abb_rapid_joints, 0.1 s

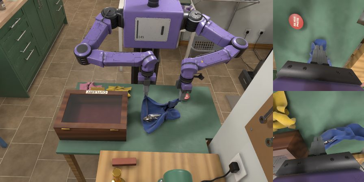R joints 73 30 93 118 -81 -112 124, 409 -29 117, 21 0 -98, 0 100 1, 2. L joints 73 55 97 121 -75 -105 13, 443 173 120, 12 0 -99, 99 6 12, 2. Torso joints 833. Base. Camera 1150 -117 931, -68 3 -73, 0 100 4
T_ROB_R: MoveAbsJ [73.5,29.6,93.2,118.4,-80.6,-111.9,124.5], vmax, fine, tool0;
T_ROB_R: g_MoveTo 2.0;
T_ROB_L: MoveAbsJ [73.4,54.5,97.0,120.9,-74.8,-104.9,12.7], vmax, fine, tool0;
T_ROB_L: g_MoveTo 1.6;
Set_torso [832.8];
Set_base [0.0,0.0,0.0];

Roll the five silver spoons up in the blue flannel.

T_ROB_R: MoveAbsJ [73.5,29.8,93.1,118.9,-80.5,-111.9,124.7], vmax, fine, tool0;
T_ROB_R: g_MoveTo 0.0;
T_ROB_L: MoveAbsJ [73.7,55.5,96.8,123.1,-75.3,-105.0,13.5], vmax, fine, tool0;
T_ROB_L: g_MoveTo 2.7;
